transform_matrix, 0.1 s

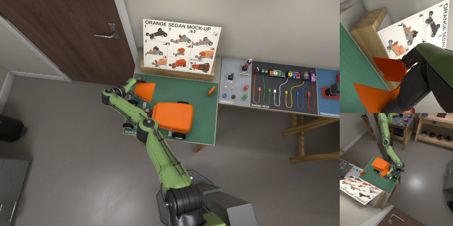R 163 -748 1052, -64 18 -75, -41 -90 13, 82, tips 15 -3 125, 21 95 127, 4 94 126, -12 92 122. Base. Camera 95 -269 2220, -5 -26 -97, -98 20 0
matrix: 0.654 -0.410 -0.635 0.163 -0.388 -0.903 0.184 -0.748 -0.649 0.126 -0.750 1.052; gripper: 0.082; thumb: 0.015 -0.003 0.125; index: 0.021 0.095 0.127; middle: 0.004 0.094 0.126; ring: -0.012 0.092 0.122
base: 0.000 0.000 0.000

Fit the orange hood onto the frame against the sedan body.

matrix: 0.654 -0.410 -0.635 0.163 -0.387 -0.903 0.185 -0.748 -0.650 0.125 -0.750 1.043; gripper: 0.067; thumb: 0.013 0.014 0.126; index: 0.021 0.093 0.127; middle: 0.005 0.083 0.126; ring: -0.012 0.091 0.123
